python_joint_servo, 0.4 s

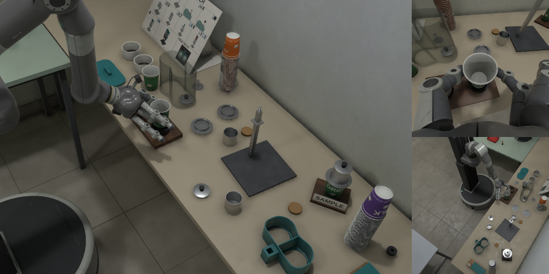R joints 33 45 16 138 21 -67 94, 593 -155 127, 79 -23 -56, -27 -96 1, 59, tips 0 -44 176, 30 122 159, 0 39 178, -30 122 159. Torso joints 788. Base. Camera 2 -1152 1217, 44 53 -73, 81 -58 6
arm.servo_j([0.575, 0.792, 0.286, 2.403, 0.371, -1.178, 1.642])
arm.gripper.move(0.059)
arm.move_thumb(0.000, -0.044, 0.176)
arm.move_index(0.030, 0.122, 0.159)
arm.move_middle(0.000, 0.039, 0.178)
arm.move_ring(-0.030, 0.122, 0.159)
torso.move(0.788)
base.move(0.000, 0.000, 0.000)

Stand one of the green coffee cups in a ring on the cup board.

arm.servo_j([0.575, 0.859, 0.280, 2.378, 0.375, -1.228, 1.650])
arm.gripper.move(0.057)
arm.move_thumb(0.000, -0.043, 0.176)
arm.move_index(0.030, 0.121, 0.160)
arm.move_middle(0.000, 0.038, 0.178)
arm.move_ring(-0.030, 0.121, 0.160)
